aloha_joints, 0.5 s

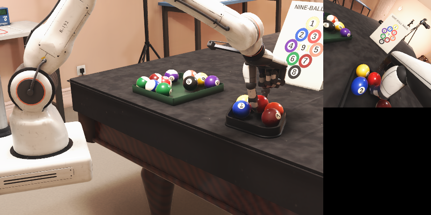R joints 8 28 94 41 46 -97, 734 44 57, 7 7 -99, 76 64 10, 30, tips 21 32 177, 21 102 177, 9 64 89, -15 61 79, -31 60 72. Torso joints 405. Camera 96 -1301 534, 22 92 -32, 97 -25 -5
[0.136, 0.496, 1.635, 0.721, 0.802, -1.687, 0.22, 0.021, 0.032, 0.177, 0.021, 0.102, 0.177, 0.009, 0.064, 0.089, -0.015, 0.061, 0.079, -0.031, 0.060, 0.072, 0.405]

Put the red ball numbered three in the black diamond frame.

[0.135, 0.508, 1.645, 0.751, 0.783, -1.711, 0.11, 0.022, 0.051, 0.173, 0.023, 0.084, 0.173, 0.009, 0.064, 0.088, -0.014, 0.060, 0.079, -0.031, 0.060, 0.072, 0.405]
